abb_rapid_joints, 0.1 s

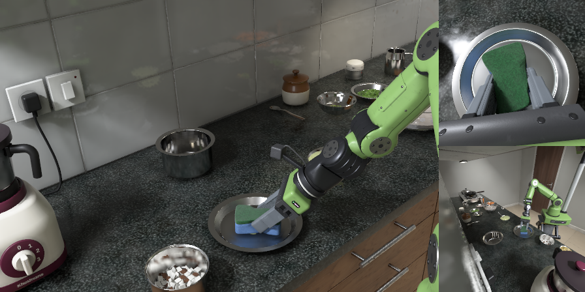R joints 97 54 34 121 -14 -6 110, 301 -345 888, 69 -11 -71, -16 -99 -1, 47. Torso joints 216. Camera 252 458 1508, 14 -86 -48, -99 -12 -7
MoveAbsJ [97.5,54.1,34.3,121.3,-14.4,-6.4,109.9], vmax, fine, tool0;
g_MoveTo 47.3;
Set_torso [216.1];

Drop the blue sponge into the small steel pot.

MoveAbsJ [97.3,55.0,33.8,116.8,-14.4,-2.7,110.3], vmax, fine, tool0;
g_MoveTo 45.1;
